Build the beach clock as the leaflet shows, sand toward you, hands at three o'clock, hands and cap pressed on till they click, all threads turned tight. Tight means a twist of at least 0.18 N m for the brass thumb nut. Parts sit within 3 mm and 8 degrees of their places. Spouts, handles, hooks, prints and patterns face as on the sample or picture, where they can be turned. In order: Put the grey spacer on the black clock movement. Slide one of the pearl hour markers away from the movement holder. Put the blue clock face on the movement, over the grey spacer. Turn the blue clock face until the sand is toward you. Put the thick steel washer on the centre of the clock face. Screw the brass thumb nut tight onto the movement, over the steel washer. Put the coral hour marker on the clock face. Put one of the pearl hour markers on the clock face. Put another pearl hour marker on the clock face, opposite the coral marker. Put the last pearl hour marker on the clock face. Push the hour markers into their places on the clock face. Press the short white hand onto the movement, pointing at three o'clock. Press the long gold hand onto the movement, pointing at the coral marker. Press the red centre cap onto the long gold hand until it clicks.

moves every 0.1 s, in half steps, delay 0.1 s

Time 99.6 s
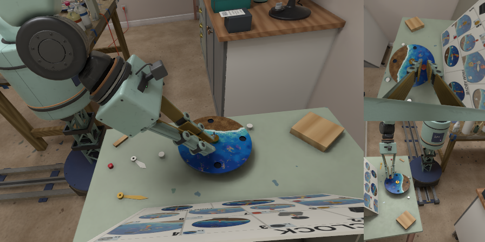C546 R499602327562578502496505400016e422426357

R524516481492494502500
R511508491496498500500
R503504498
hold
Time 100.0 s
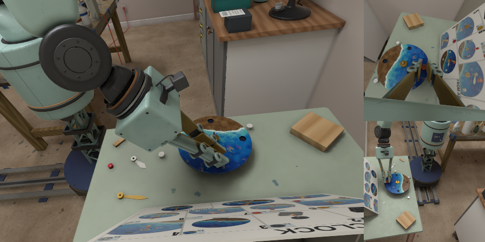C546 R506605320559580503505500400016e425430356

hold
R501502502
R501504502
R501506502
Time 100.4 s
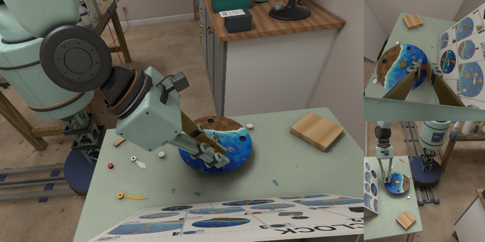C546 R507605320560580502504500400016e425430356

R500508500
R500510500
R500510500
R500508500
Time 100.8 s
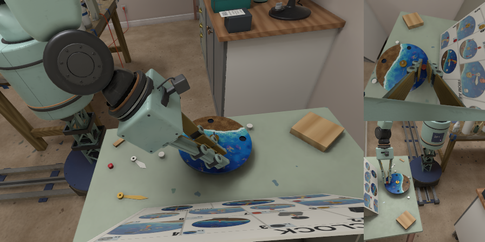C546 R507607321560580503504500400016e426431355

R500506500
R500506500
hold
hold
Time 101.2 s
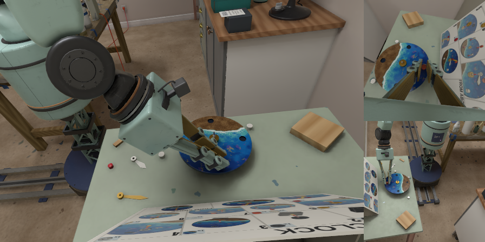C546 R507609321560580502504500400016e427432354

R500502500500500500513
hold
hold
R500502500
